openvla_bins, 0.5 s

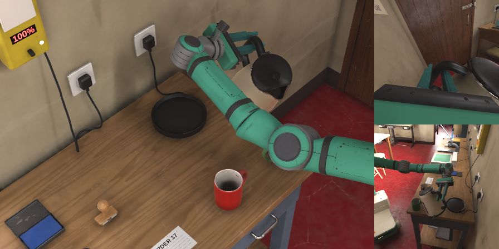R 204 -247 1605, 74 -21 63, 46 85 -26, 29. Camera 1303, -4 -67 -74

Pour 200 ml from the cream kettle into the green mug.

162 124 123 172 129 164 2
